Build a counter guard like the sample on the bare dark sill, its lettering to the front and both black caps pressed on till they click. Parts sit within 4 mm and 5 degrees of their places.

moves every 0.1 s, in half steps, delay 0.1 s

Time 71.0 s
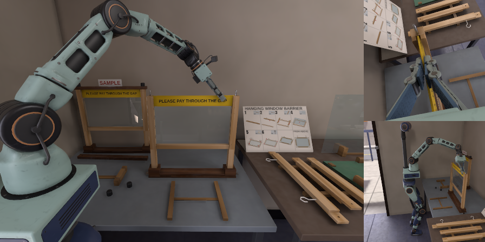C518 R546540463564577500499501400003e446469396

hold
R500500500
hold
R500500500500500500540
R500500500500500500540
R500498500500500500540
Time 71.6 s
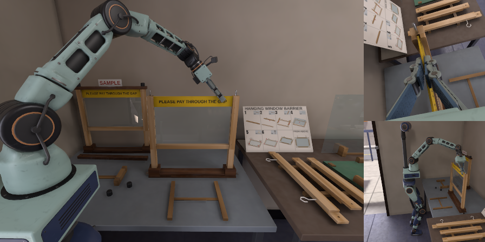C518 R546540463564577500499501400012e446469396

R500496500500500500540
R500494500500500500532
R500484500
R500470500
R498454499
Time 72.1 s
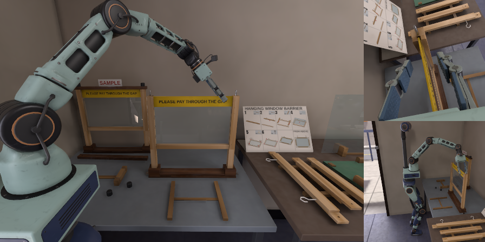C518 R546536463564577500499501400056e446469396

R493444496
R474450484
R450464471502502500500
R422480457504508499500
R402496449508516498500
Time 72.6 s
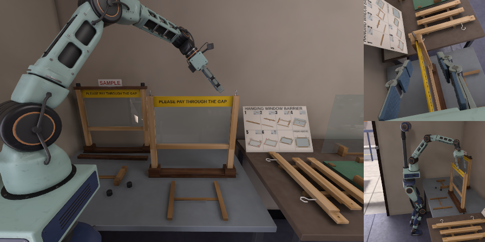C518 R536525457564577500497503400056e437460388

R392512445510524500500
R392522445512528499500
R395528449512532499500
R394532453512534497500
R398536459511534495500
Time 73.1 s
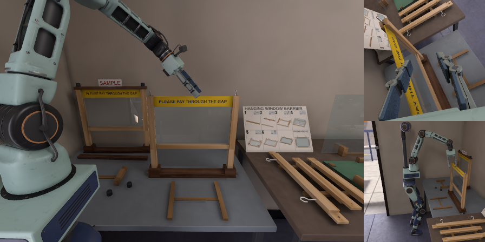C518 R507531442565576493473514405056e421449375

R399538462509536496500
R399542466509538496500
R399546473509540496500
R396550478507544494500
R393556482507550494500e489518550
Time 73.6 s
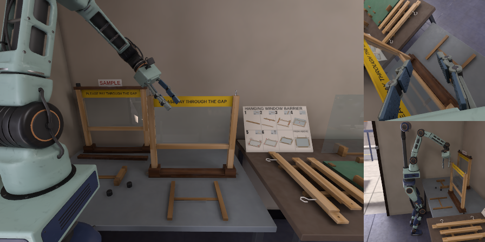C518 R480542433564574477443525422056e414449375

R391560493505554495500
R395562498503556495500
R397566508503556495500
R402566513501556496500
R410566519500556498500
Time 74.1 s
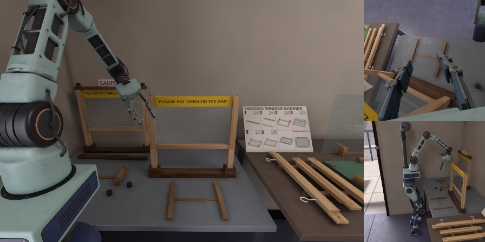C518 R452559433550571451414531459056e410459395

R414566527500558498500
R418566534500556500500
R421566537500556502500
R424566543503556503500
R428566550503556505500
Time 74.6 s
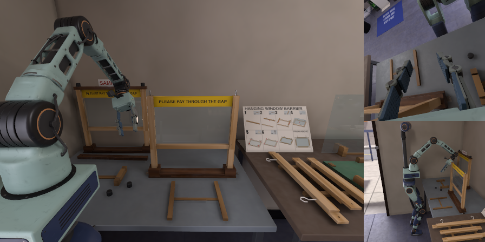C518 R430576442519571432405532507056e409478416

R429566556504558507500
R430568562504558507500
R432568568506556507500
R433568573508556508500
R437566579510556508500
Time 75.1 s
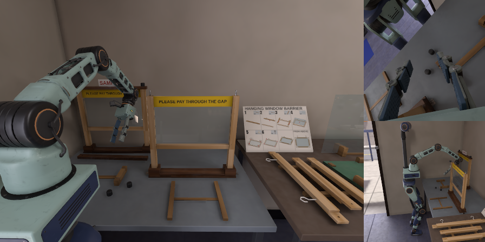C518 R411593458480573434420526554056e415499428

R440568584510558508500
R441570588512556507500
R444568592514556507500
R444566593516556506500
R447566595518556506500
